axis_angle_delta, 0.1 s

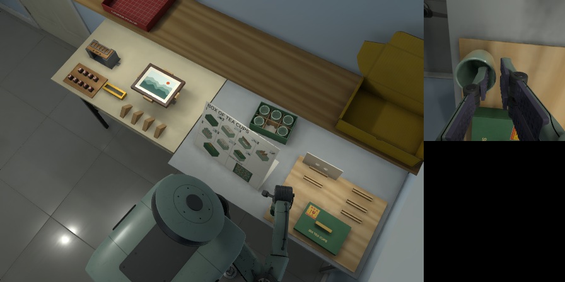R 457 -179 76, 0 0 -100, 98 21 0, 16. Base. Camera 58 -269 1763, 25 30 -92, 65 -76 -7

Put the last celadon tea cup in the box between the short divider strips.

position: 0.0 0.0 0.0; gripper: 0.0
base: 0.0 0.0 0.0
